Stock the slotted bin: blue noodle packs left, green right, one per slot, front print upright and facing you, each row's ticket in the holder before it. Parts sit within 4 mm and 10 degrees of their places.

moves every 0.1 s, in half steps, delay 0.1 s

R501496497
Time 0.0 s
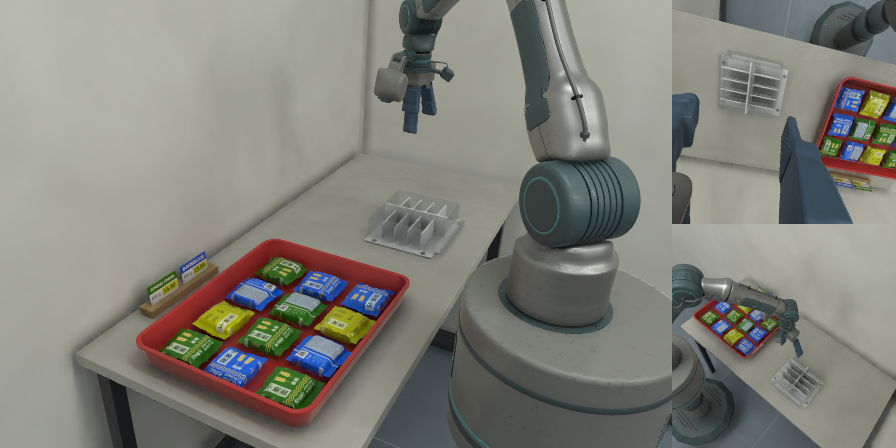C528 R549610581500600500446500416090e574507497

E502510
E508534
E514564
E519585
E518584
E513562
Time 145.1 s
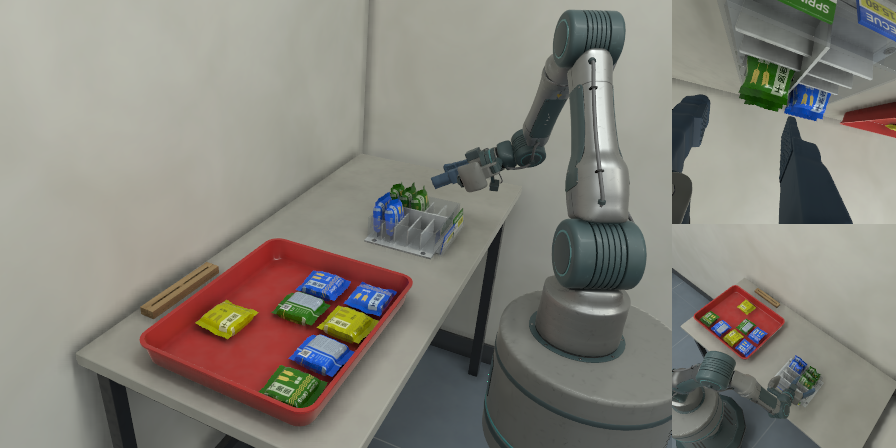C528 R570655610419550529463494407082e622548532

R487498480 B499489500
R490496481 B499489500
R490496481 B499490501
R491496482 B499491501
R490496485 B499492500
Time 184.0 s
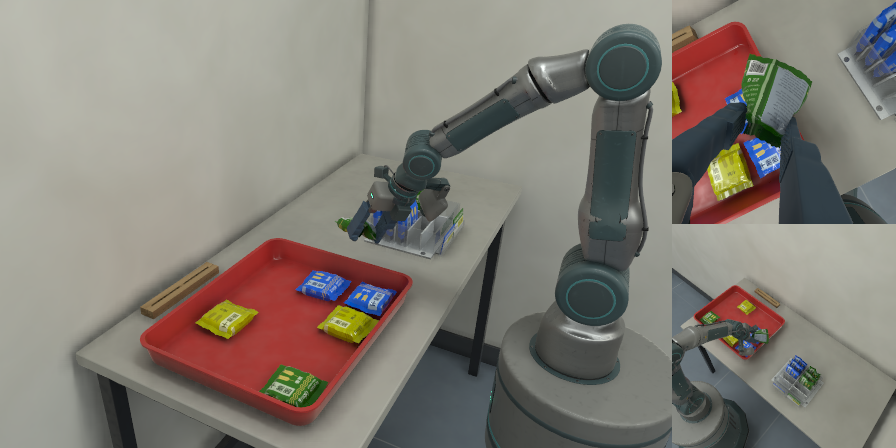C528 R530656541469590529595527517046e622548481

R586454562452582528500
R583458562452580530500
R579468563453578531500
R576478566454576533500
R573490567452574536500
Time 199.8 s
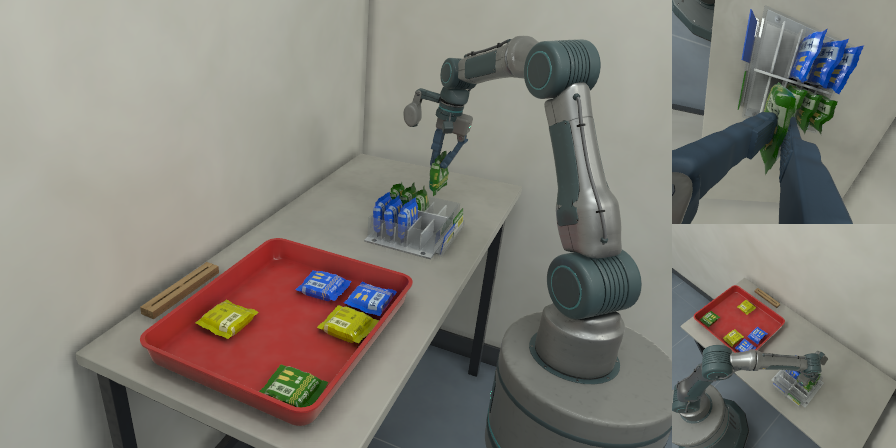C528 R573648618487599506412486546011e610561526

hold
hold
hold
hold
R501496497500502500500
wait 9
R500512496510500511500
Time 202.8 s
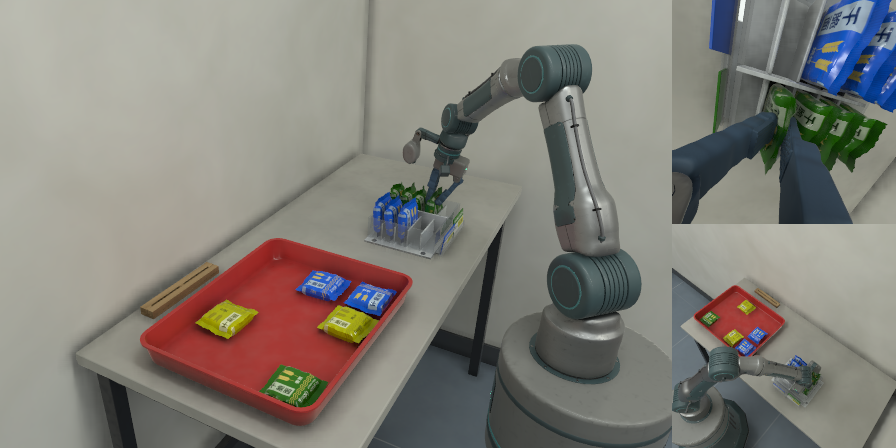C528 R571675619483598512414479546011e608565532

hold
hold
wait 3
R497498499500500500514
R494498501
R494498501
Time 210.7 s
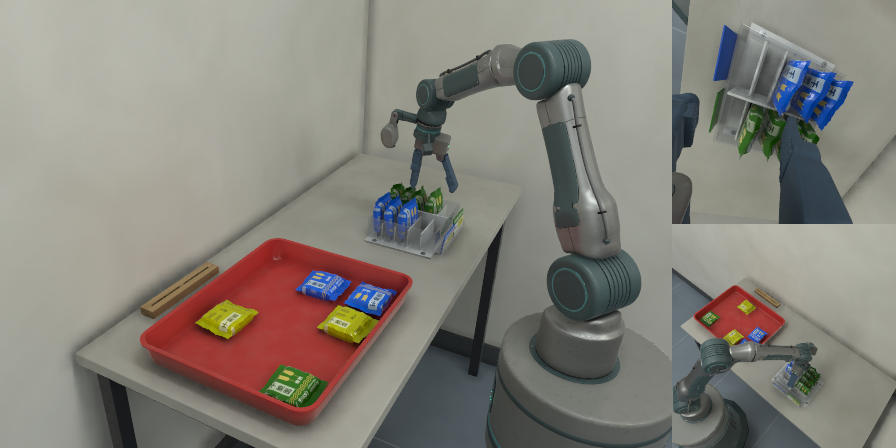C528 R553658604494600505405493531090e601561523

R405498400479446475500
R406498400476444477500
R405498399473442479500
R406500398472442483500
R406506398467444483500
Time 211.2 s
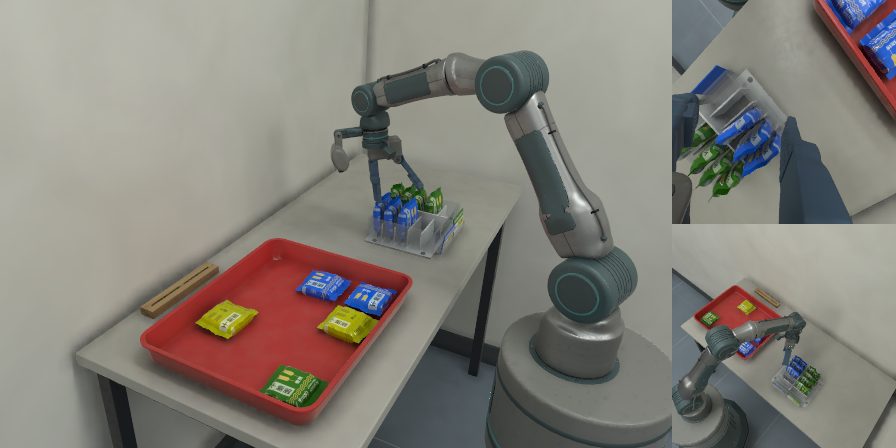C528 R529658579517598488403514480090e582568522

R407512397464446485500
R408520399464446488500
R410524400464444494500
R410526400468444501500
R410528401470446509500
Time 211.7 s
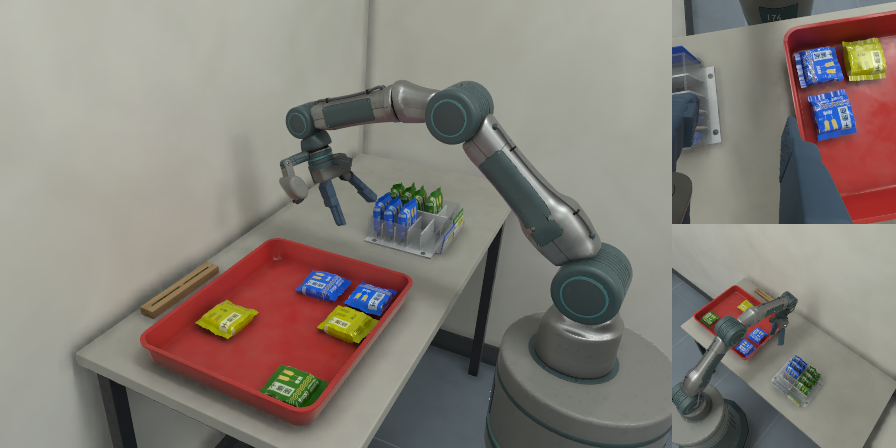C528 R504663553536590474427509432090e560584520

R408528401476452513500
R408532405481460515500
R419538416487472512500
R434546430492486507500
R463542454
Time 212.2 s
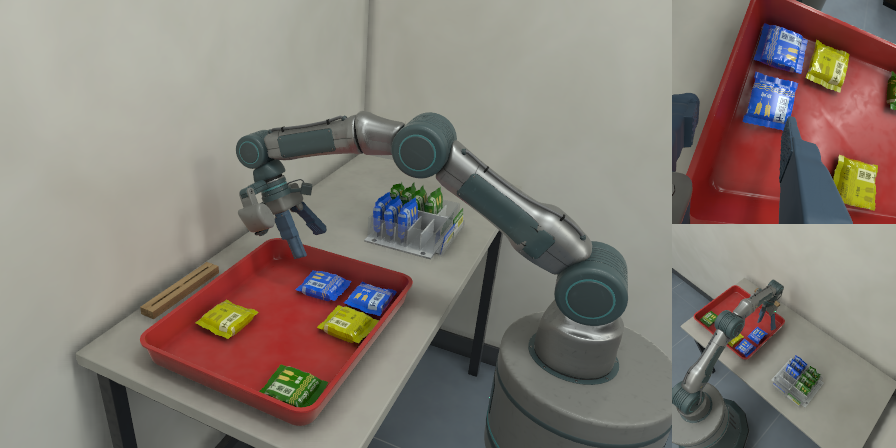C528 R482672530537589473453493412090e545598512

R488530479498500501500
R503514496
hold
hold
hold
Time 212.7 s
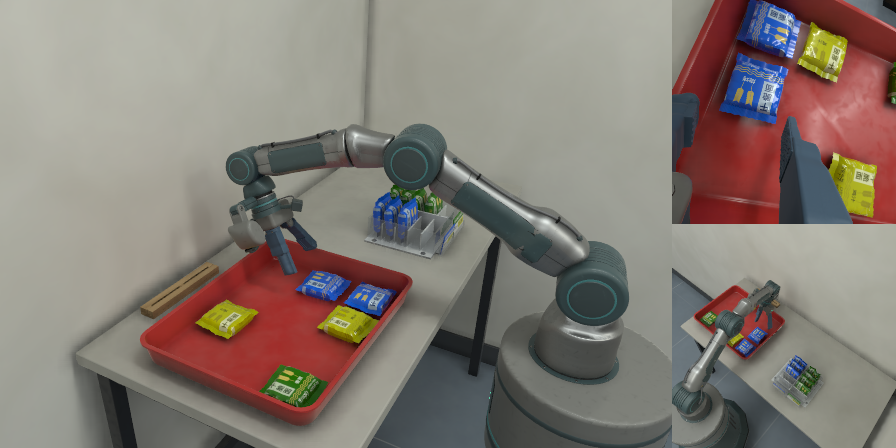C528 R480677528537589472453492412090e543600511

hold
R504498500
R505498502
R506498504
hold
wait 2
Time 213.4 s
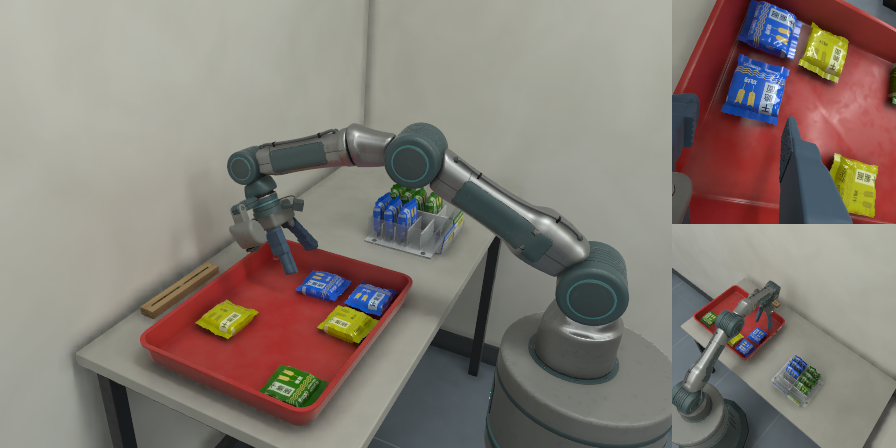C528 R481677528537589472453492412090e543600511

R511516495501500502500
R522536490
R530552488
R530552488
R522540491
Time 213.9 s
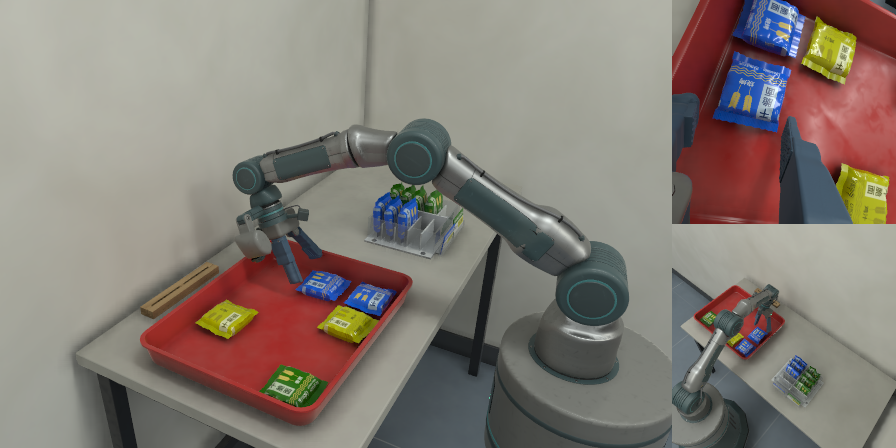C528 R485685526536589472453492412090e545597511

R513522494
R505508497
hold
hold
R509498509498500501460
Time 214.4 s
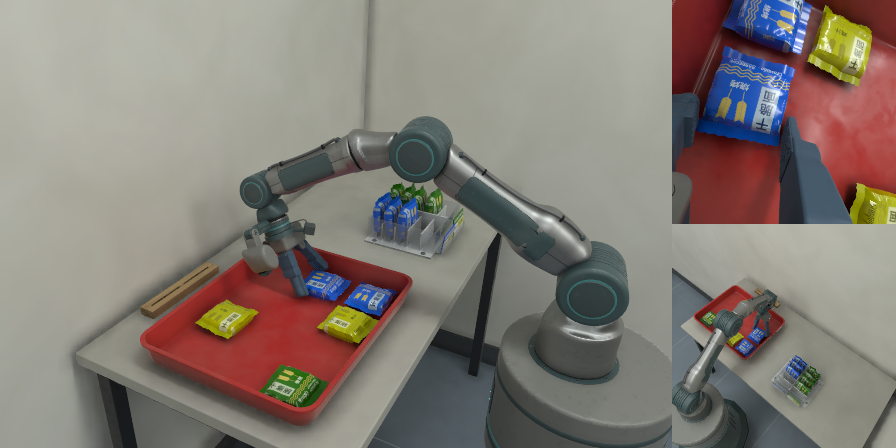C528 R487690525536589472453492412090e545596510

R512496516498500501460
R510496515500500500460
R504496505500500500463
hold
R502496499500500500497
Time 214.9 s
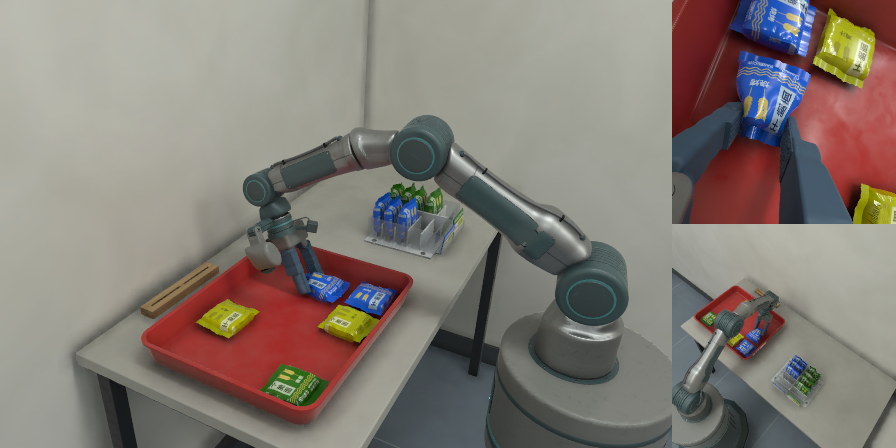C528 R488690527536589472453491412048e546596512

R502494499
R502490499
R503480501501500502500
R503466501503500505500
R508432503502500513500
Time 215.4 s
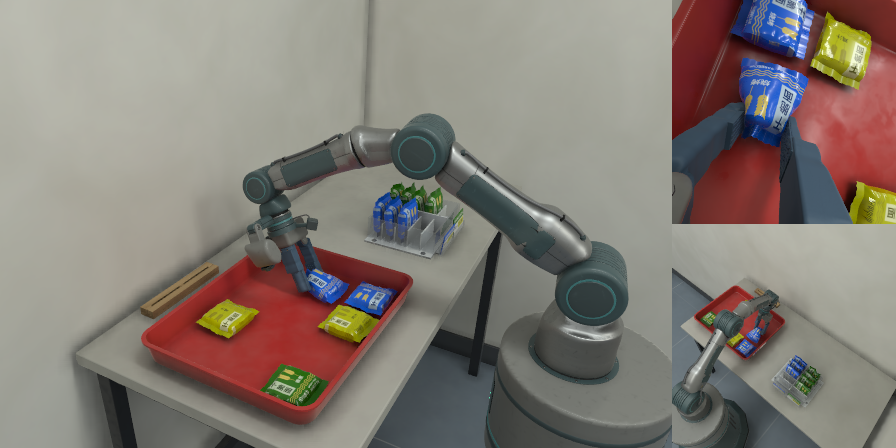C528 R488685527534590473453491412046e547593511

R517404507496498520500
R538392524485496529500
R561404538475496538500
R581424548468496548500
R593444552468498555500
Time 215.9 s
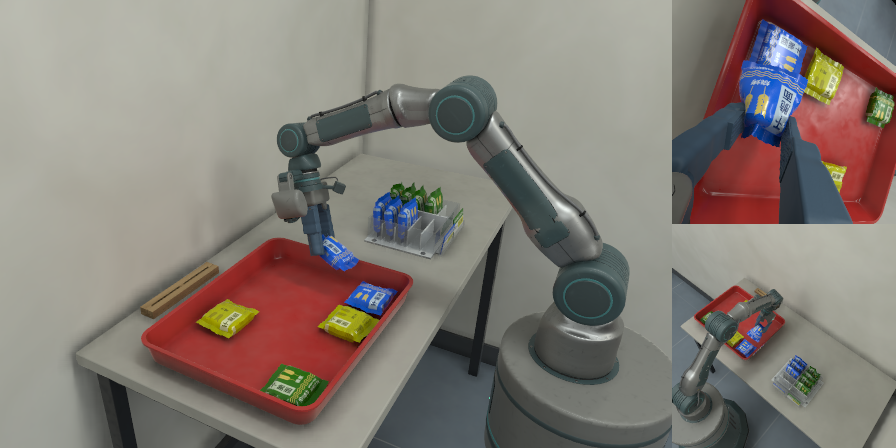C528 R499663534509591460462466414046e570572513

R598460557472502560500
R596468557482508562500
R596472557493514563500
R595474556504518562500
R596476555516522558500
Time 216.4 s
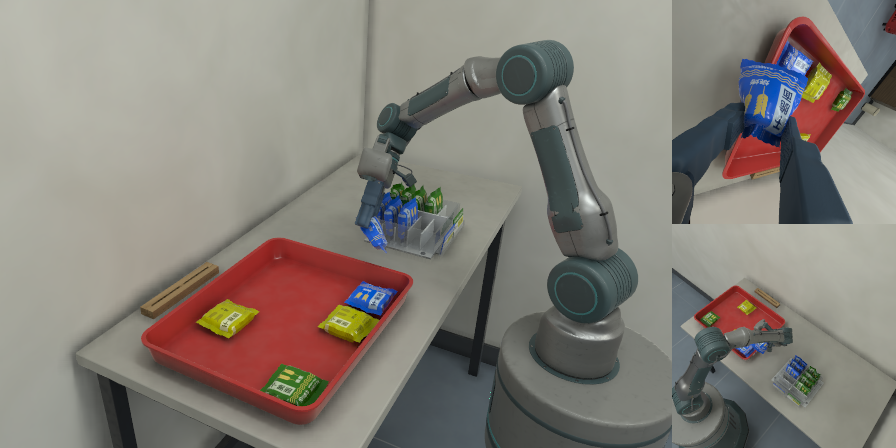C528 R524655549457575450484439422046e600558515

R593480553528526553500
R590482551536528547500
R588484551544530537500
R588486554550530528500
R589488558555530521500
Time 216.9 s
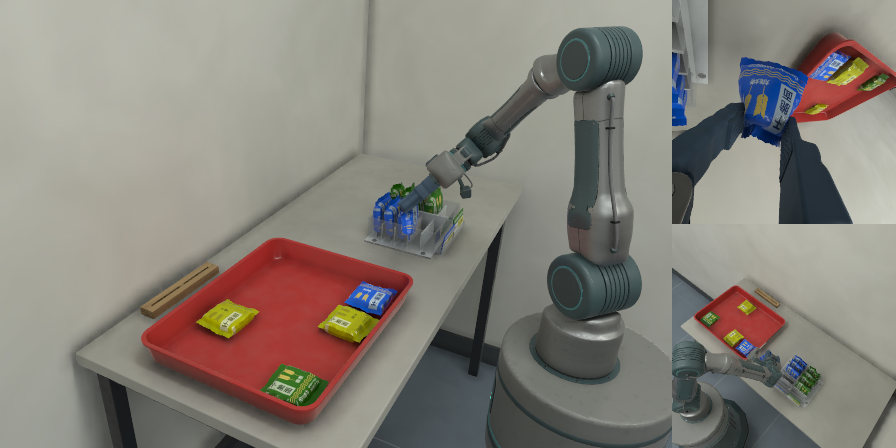C528 R551651565420559494481466408046e619551502

R595488563556532510500
R598488569550532502500
R582492569535528499500
R559500565520520498500
R524506544
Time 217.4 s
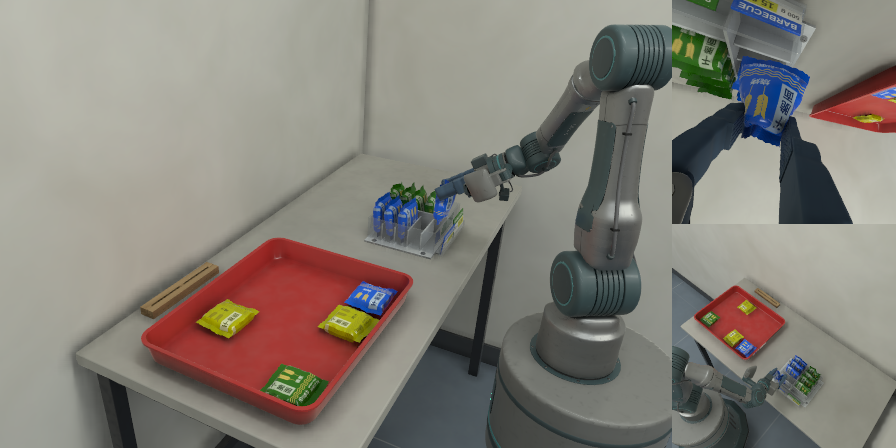C528 R570650581421553530461494408046e625549494

R500506521501500497500
hold
R496500497
R500498496500500500500
hold
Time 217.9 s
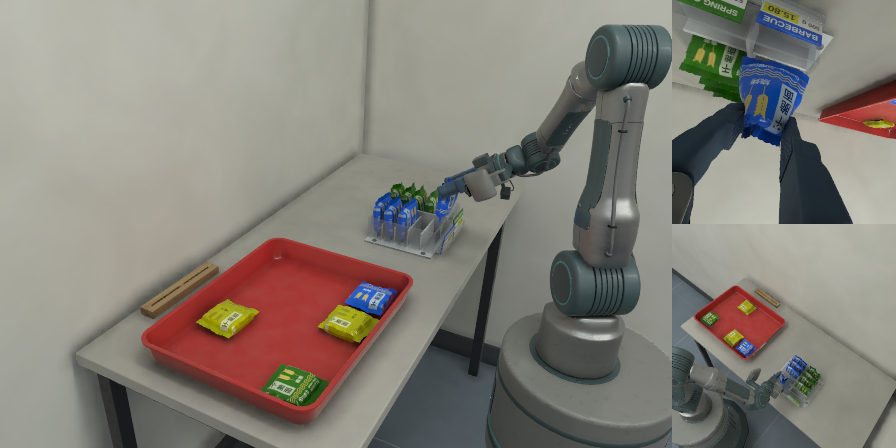C528 R570651584421554530461494408046e625549497

R499496498
hold
hold
hold
hold
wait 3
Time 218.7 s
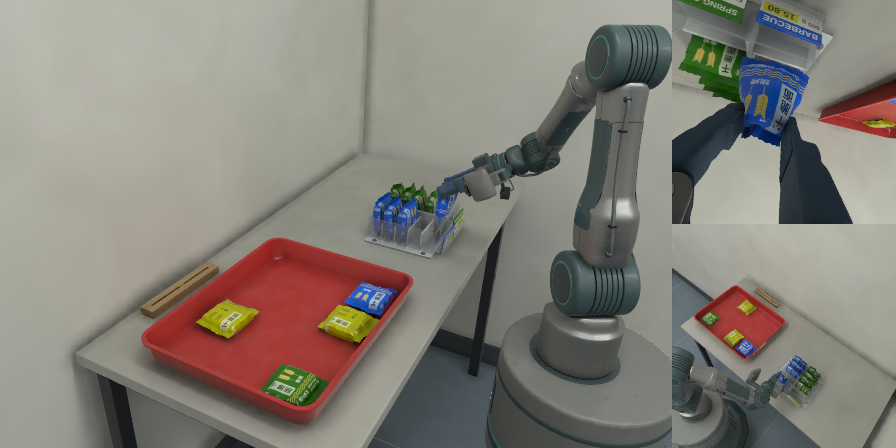C528 R570651584421554530461494408046e625549497

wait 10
R485500506504498503500
R466506517507496505500
R450514525511498508500
R446520525513500509500
R458536518507500505500
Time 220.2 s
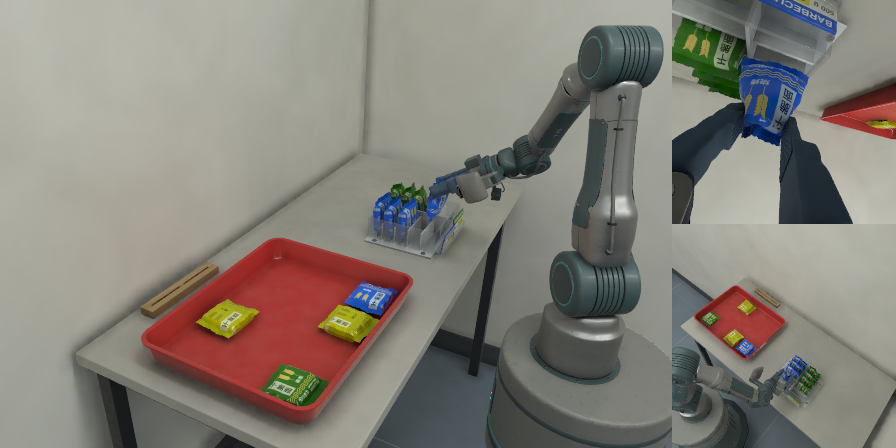C528 R563653588419549532462498407046e622552506

R474554511496498502500
R488562503489500500500
R497560497488500499500
R499542494490500498500
R502524495
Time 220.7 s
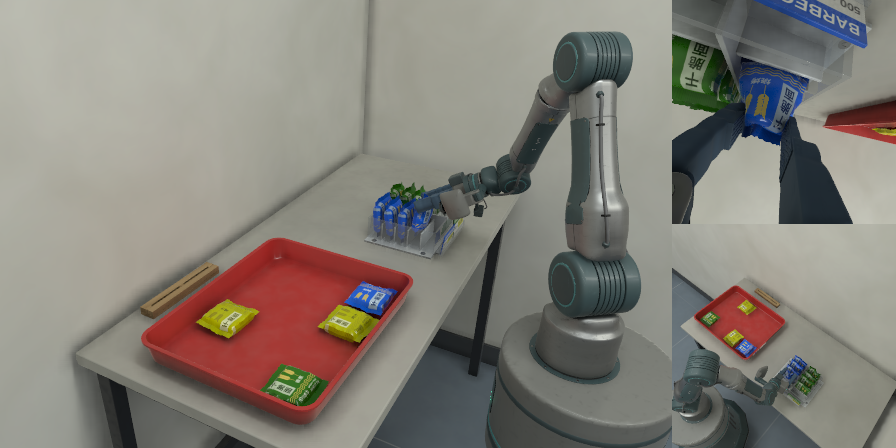C528 R557667591418550529463493407046e619557520

R500508496497500499500
hold
hold
hold
hold
hold
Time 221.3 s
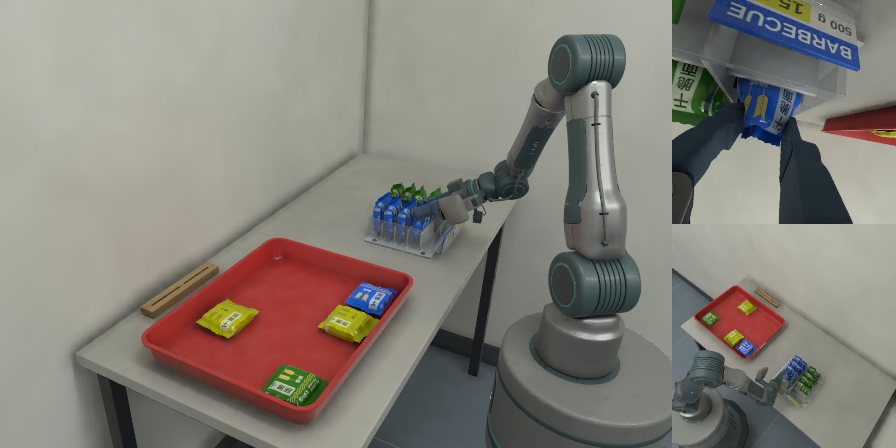C528 R557670590418551528463491407046e619557521

R499498494
hold
hold
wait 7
R500498493500500500513
R499500491
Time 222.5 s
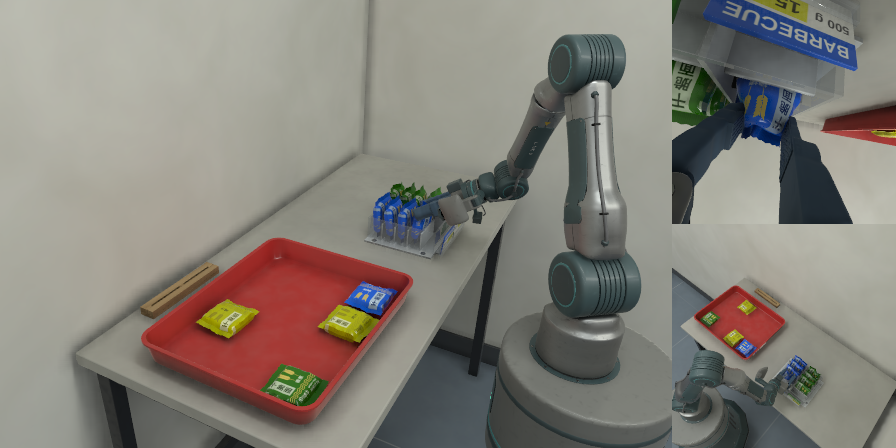C528 R557670590418551528463491407046e618557521

R499504491
R500506496
hold
hold
hold
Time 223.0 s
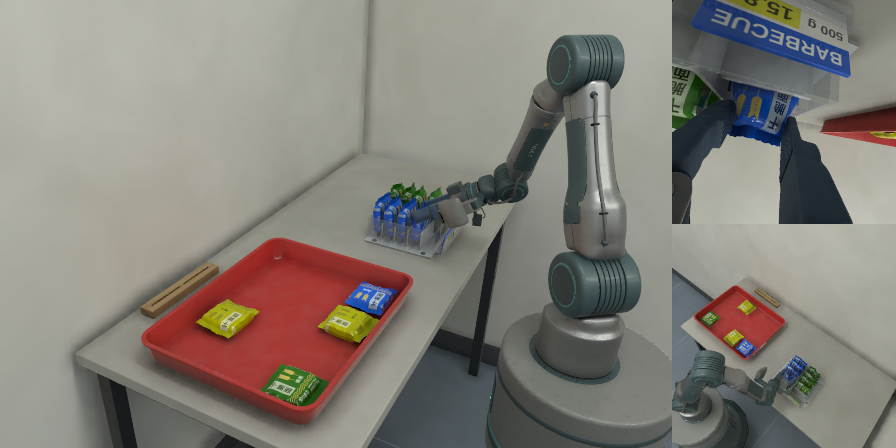C528 R557671589418551528463491407059e618558522

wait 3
R498500489500498500512
R496502486
R497502488
R499500494
hold
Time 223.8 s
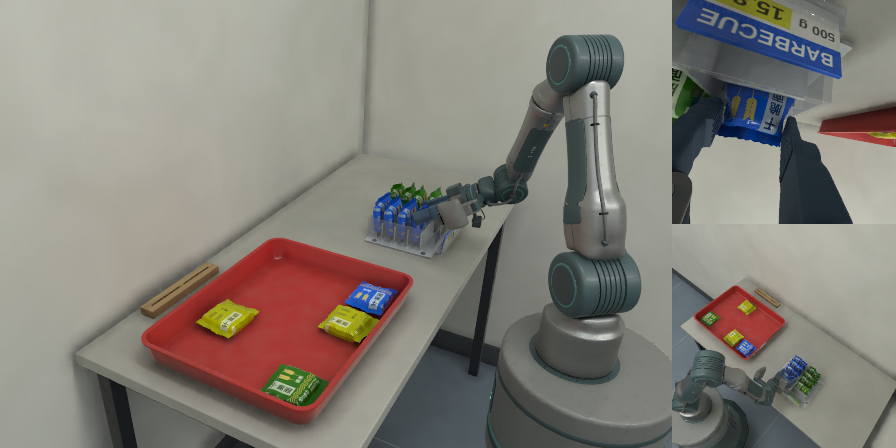C528 R556672587418551527464491407071e618558522

hold
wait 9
R501496497500500500511
hold
hold
hold
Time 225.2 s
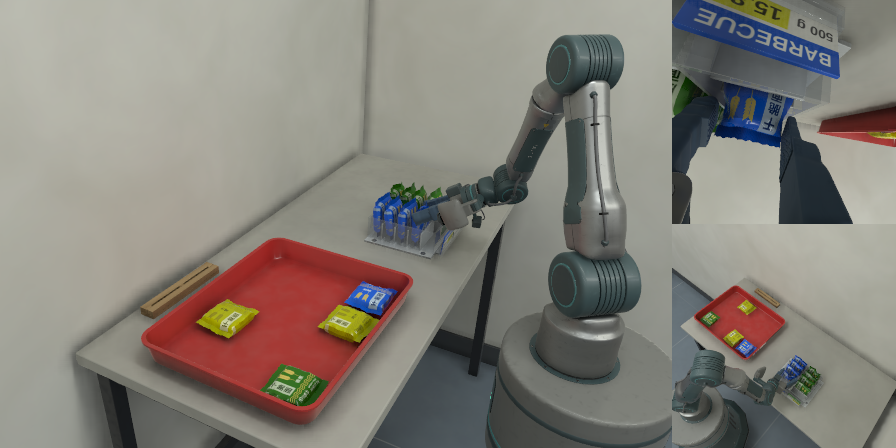C528 R556672587418551527464491407082e618558522

R501498497
R505494493
R513486486
R526472480
R539462480
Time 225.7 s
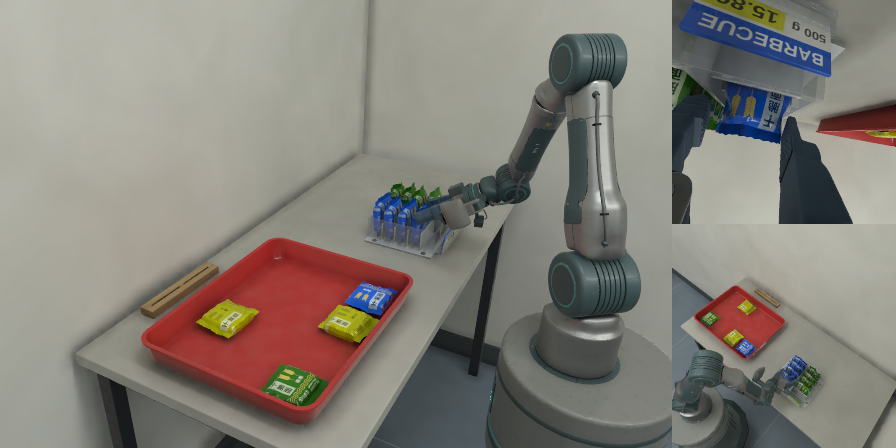C528 R559669585418551527464491407082e620556518

R529452467503500501500
R504442447504496502500
R469444419496488505500
R441452398484482509500
R424460384468476509500
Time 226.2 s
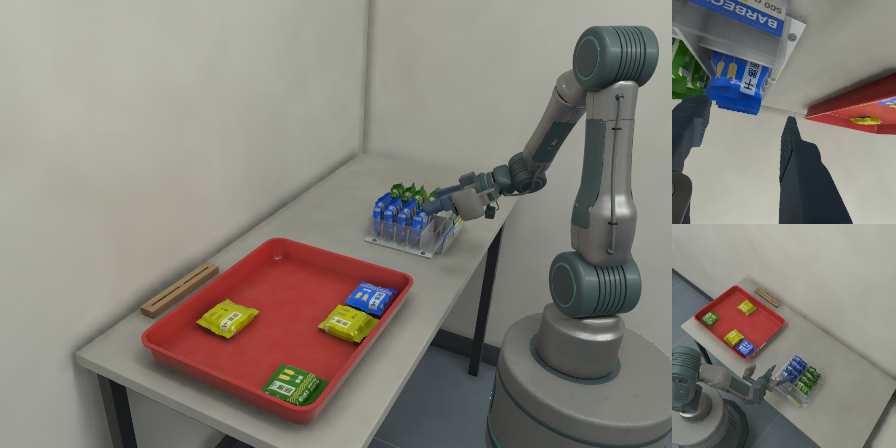C528 R554656566414549517472484405082e622550500

R419460381453474507500
R418458379442470501500
R418458381438466493500
R417460383440464481500
R417462383445462472500
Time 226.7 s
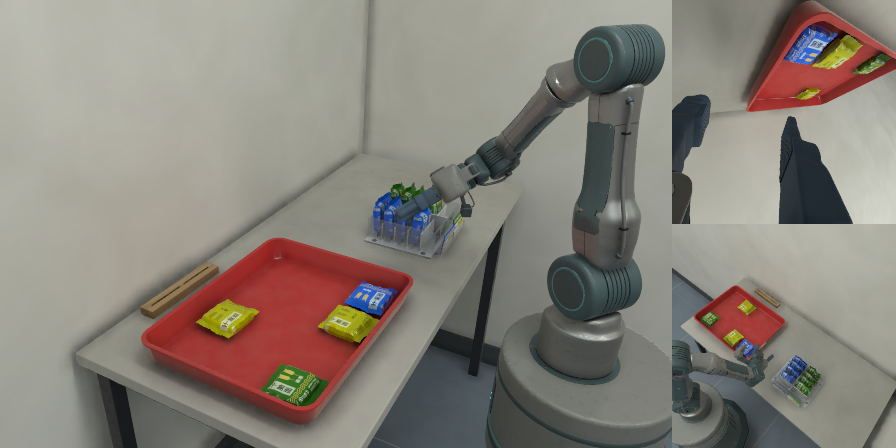C528 R535647539418551474491444418082e618549494

R416470385453462462500
R417478387458462455500
R417492390465464446500
R417506392474466441500
R418520392486470437500
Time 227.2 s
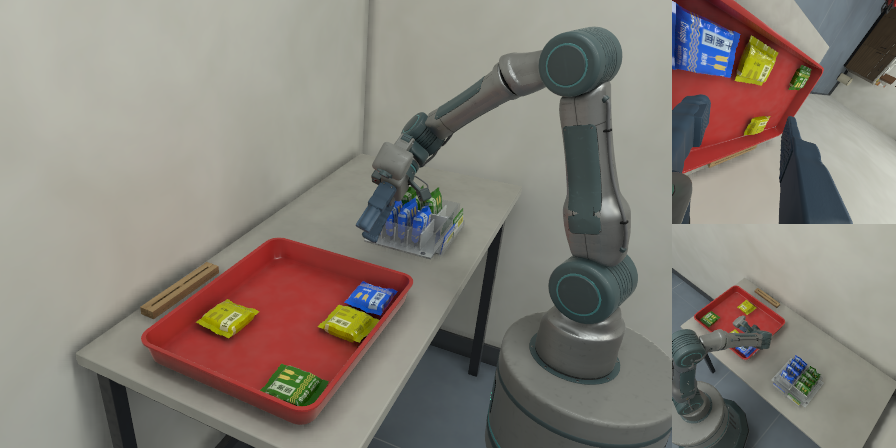C528 R513643511458563434483423438082e601553500

R418532393494474436500
R420540394504480436500
R423544398514484438500
R425546398524490444500
R426548399532494448500
